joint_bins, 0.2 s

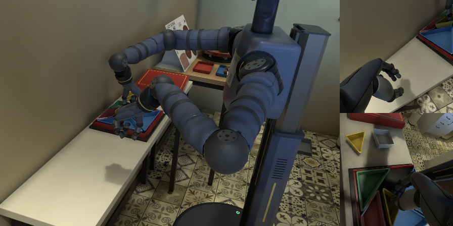R joints 79 21 -91 82 91 -103 -151, 512 -106 51, 22 14 -97, -81 -52 -26, 0, tips 15 39 124, 23 54 126, 6 54 126, -10 43 56, -22 42 51. L joints 59 70 -65 135 52 -69 51, 447 225 127, 0 0 -100, -97 25 0, 23, tips 15 -28 125, 24 -66 125, 6 -66 125, -9 -40 66, -21 -39 60. Torso joints 664. Base. Camera 297 1106 679, 2 -89 -46, -99 -7 9

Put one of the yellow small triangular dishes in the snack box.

124 126 127 124 125 131 126 0 128 128 128 128 128 128 128 128 128 128 128 128 128 128 128 128 128 128 127 128 129 128 61 128 128 128 128 128 128 128 128 128 128 128 128 128 128 128 128 128 128 128
